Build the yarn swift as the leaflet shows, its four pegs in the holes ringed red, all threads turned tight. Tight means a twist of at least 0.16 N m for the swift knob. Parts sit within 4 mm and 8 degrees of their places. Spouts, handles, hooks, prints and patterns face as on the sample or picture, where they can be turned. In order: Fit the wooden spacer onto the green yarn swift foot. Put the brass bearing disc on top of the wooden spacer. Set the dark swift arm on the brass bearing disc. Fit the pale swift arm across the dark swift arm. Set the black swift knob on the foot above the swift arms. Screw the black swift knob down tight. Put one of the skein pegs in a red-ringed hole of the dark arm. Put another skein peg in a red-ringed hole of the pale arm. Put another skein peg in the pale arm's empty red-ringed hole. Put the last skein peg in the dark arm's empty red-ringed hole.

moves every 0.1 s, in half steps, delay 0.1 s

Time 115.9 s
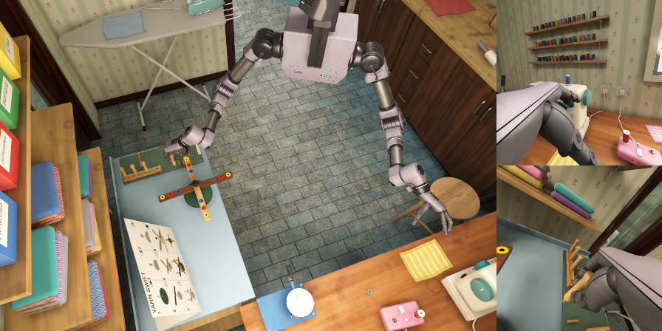C558 R401858484488599495401489508007t515536624i521559625m505556625r488542556l472540551e464816561 L672826378489571431419535548096t515512623i526395624m505394625r484394622l460398603e660816504

R601476471501480498500
R600482468501478498500
R601488471501478498500
R601492471498480499500
R603498470498480499500
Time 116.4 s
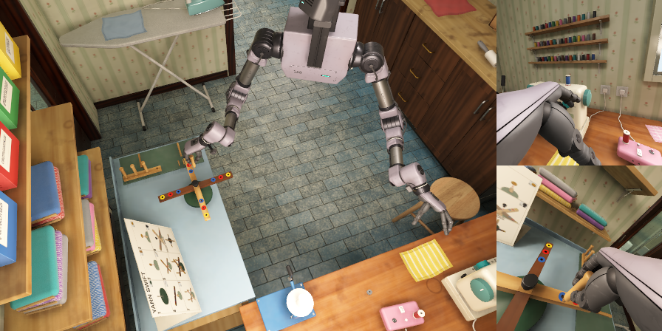C558 R428852476490599493401489488007t515536624i521559625m505556625r488542556l472540551e482825559 L672826378489571431419535548096t515512623i526395624m505394625r484394622l460398603e660816504

R601502471500478500500
R596506471500478500500
R584512475501482498500
R553524485499490497500
R520532493498496499500
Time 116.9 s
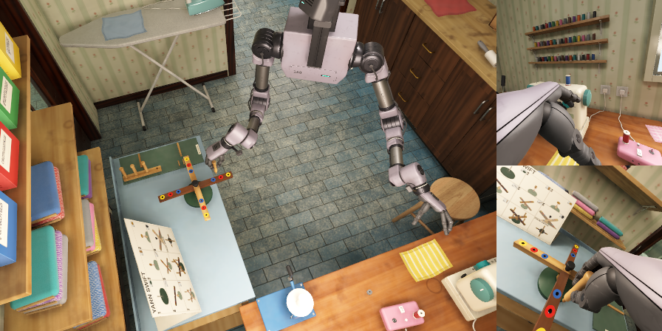C558 R454853469492599492405489470007t515536624i521559625m505556625r488542556l472540551e511831553 L672826378489571431419535548096t515512623i526395624m505394625r484394622l460398603e660816504

R503520499
hold
R501502498
hold
hold
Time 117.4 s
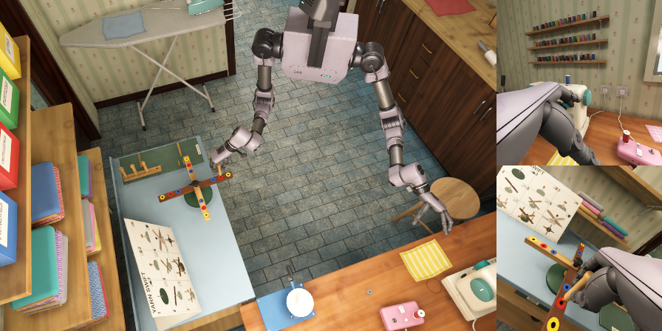C558 R457857468492599491406490468007t515536624i521559625m505556625r488542556l472540551e514831554 L672826378489571431419535548096t515512623i526395624m505394625r484394622l460398603e660816504

hold
R500500500
R502504501501500503500
R503508502
R504510500500500504500
R503508499
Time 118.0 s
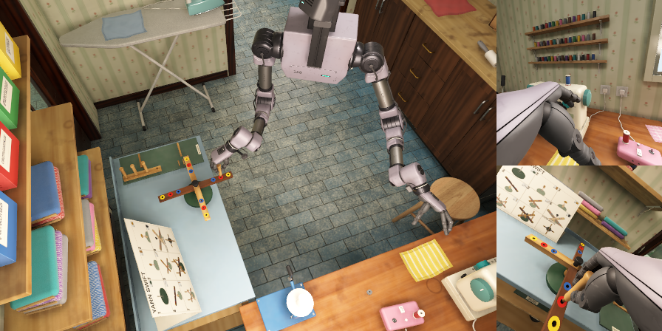C558 R458858468491599491406488468007t515536624i521559625m505556625r488542556l472540551e515831554 L672826378489571431419535548096t515512623i526395624m505394625r484394622l460398603e660816504

R500508500
R497508501
R500508500
R500510500
R500512500
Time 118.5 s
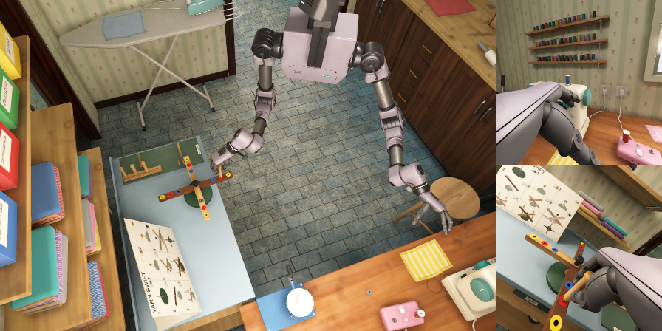C558 R458861468489599491406487468007t515536624i521559625m505556625r488542556l472540551e516831555 L672826378489571431419535548096t515512623i526395624m505394625r484394622l460398603e660816504

R500510500
R500510500t504528488i499482493r500501500
R500512500
R500512500
R500514500
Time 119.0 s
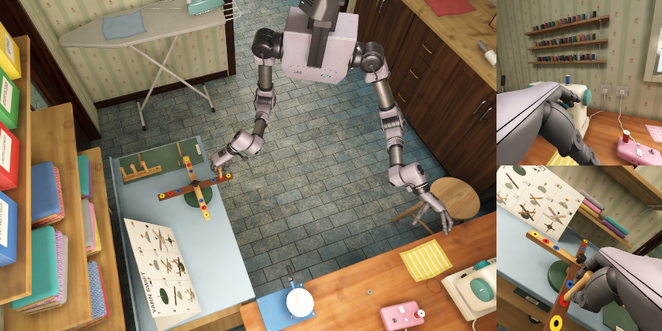C558 R458863468489599491406487468007t515536624i521558626m505556625r488543556l472540551e516831556 L672826378489571431419535548096t515512623i526395624m505394625r484394622l460398603e660816504

R502516501
R501516503
R501516503
R500516500
R502516501
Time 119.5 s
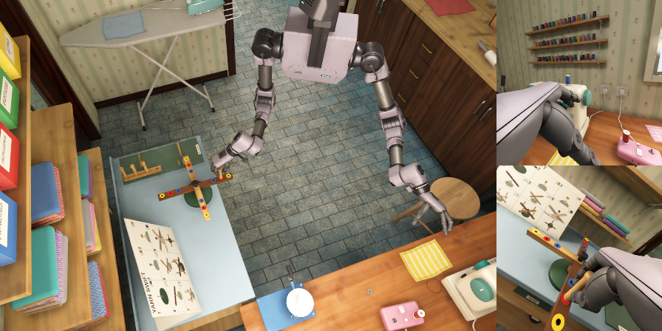C558 R458866468489599491406487468007t515536624i521558626m505556625r488543556l472540551e516831556 L672826378489571431419535548096t515512623i526395624m505394625r484394622l460398603e660816504

R502516501
R501520503
R501500503
R501498503t504529486i499484493
hold
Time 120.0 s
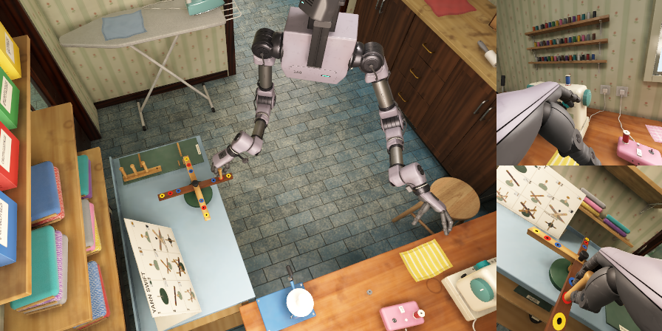C558 R458867468489599491406487468007t515536624i521558626m505556625r488543556l472540551e516831556 L672826378489571431419535548096t515512623i526395624m505394625r484394622l460398603e660816504

hold
hold
hold
R500496500
R500490500
R500488500
